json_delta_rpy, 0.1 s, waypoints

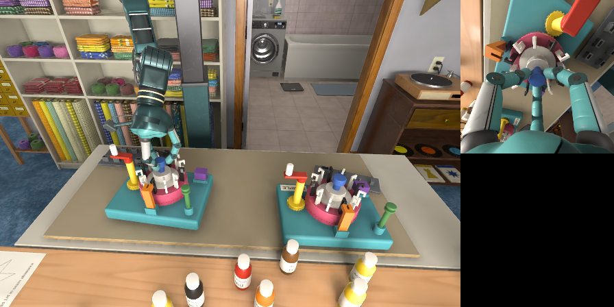R -33 555 153, 0 0 -100, -31 -95 0, 25, tips 0 -21 152, 18 11 152, -18 10 152. Base. Camera -167 1089 559, -8 -80 -59, -100 10 0

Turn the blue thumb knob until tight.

{"arm": {"position": {"x": 0.0, "y": -0.2, "z": 0.5}, "rotation": {"roll": 0.0, "pitch": 0.0, "yaw": -24.0}, "grip": 0.07, "thumb": {"thumb_x": 0.0, "thumb_y": 12.4, "thumb_z": -5.4}, "index": {"index_x": -12.4, "index_y": -7.5, "index_z": -6.4}, "middle": {"middle_x": 14.4, "middle_y": -8.5, "middle_z": -7.4}}, "base": {"forward": 0.1, "left": 0.0, "turn_left": 0.0}}
